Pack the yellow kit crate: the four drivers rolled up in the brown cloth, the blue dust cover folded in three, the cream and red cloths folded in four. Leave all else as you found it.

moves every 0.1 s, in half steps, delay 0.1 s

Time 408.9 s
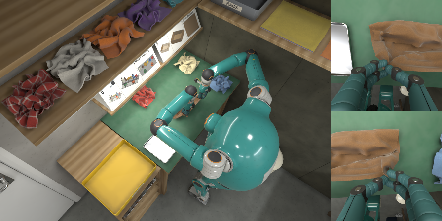C560 R569835475500600500564500577000t500496643i512508646m488503644e636771507 L541835443500600500561500579000t500505643i512493646m488497643e497773383

R492494504 L491492506498502499500
R491494506498500499500 L491494506
R491494506 L492494504498500499500
R491494506498500499500 L492494504
R491494506500500497500 L491494506500500497500
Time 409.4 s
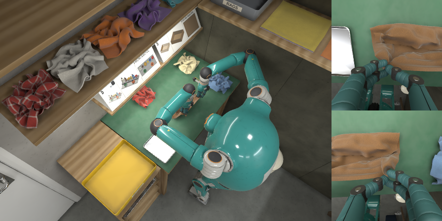C560 R566833476501600499563500577000t500496643i512508646m488503644e634771507 L539833444501600498562500579000t500505643i512493646m488497643e497772383

R492496504500500497500 L491494506500502497500
R492496504498500499500 L491496506498502499500
R491494506498500499500 L491496506498500499500
R491494506498500499500 L491496506
R491496506498500499500 L491494506498500499500
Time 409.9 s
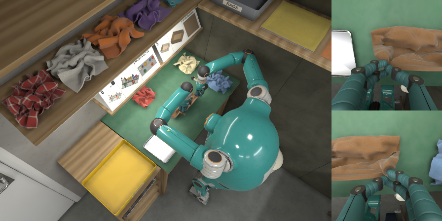C560 R564832477503600497563500577000t500496643i512508646m488503644e631771507 L536832446503600497562500578000t500505643i512493646m488497643e497772383

R491496506 L491494506498502499500
R491496506500500497500 L491496506
R491496506 L492498504500500497500
R491496506498500499500 L491496506
R491496506498500499500 L489496505498500499500
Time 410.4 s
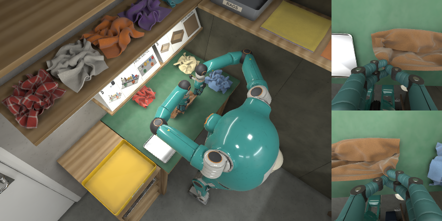C560 R562831479505600496564500577000t500496643i512508646m488503644e629771507 L534831447505600497563500578000t500505643i512493646m488497643e497771383

R491496509 L491496506498502499500
R493498507498500499500 L491498506
R491498506 L491498506498500499500
R491498506500500497500 L491498506498500499500
R491498506500500497500 L490498507
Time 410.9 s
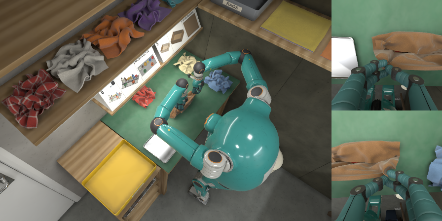C560 R559830481506600495564500577000t500496643i512508646m488503644e627771507 L531830449506600495563500578000t500505643i512493646m488497643e497770384

R490498507 L490498507500500497500
R490498507498500499500 L491498506
R491498506 L491498506498502499500
R491500506498500499500 L491498506498502499500
R490500507500500497500 L490500507
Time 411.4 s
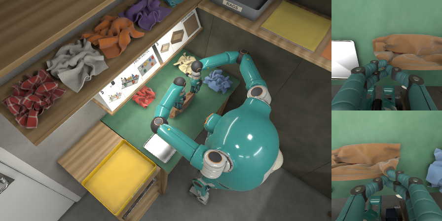C560 R557829482508600494564500577000t500496643i512508646m488503644e624771506 L529829451508600494564500577000t500505643i512493646m488497643e498770385

R490502507500500497500 L490502507498500499500
R491502506 L490502507
R491502506498500499500 L491502506500500497500
R491502506 L491500506500500497500
R491502506498500499500 L491502506498500499500
